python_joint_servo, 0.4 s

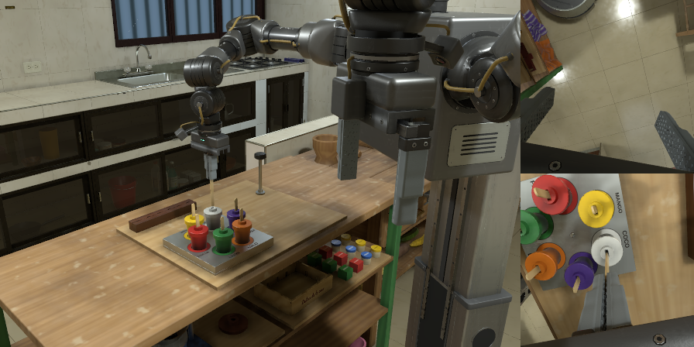R joints 96 65 -115 118 -72 -7 -69, 402 -429 202, -1 -1 -100, 50 -86 0, 2. L joints -11 136 18 124 -63 37 145, 381 423 490, 0 0 -100, 0 100 0, 110. Torso joints 933. Base. Camera 618 836 677, -26 -90 -35, -96 27 0
right.servo_j([1.672, 1.131, -2.005, 2.056, -1.258, -0.118, -1.201])
right.gripper.move(0.002)
left.servo_j([-0.192, 2.371, 0.322, 2.162, -1.097, 0.649, 2.539])
left.gripper.move(0.110)
torso.move(0.933)
base.move(0.000, 0.000, 0.000)

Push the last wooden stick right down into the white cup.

right.servo_j([1.642, 1.126, -2.010, 2.042, -1.233, -0.139, -1.213])
right.gripper.move(0.000)
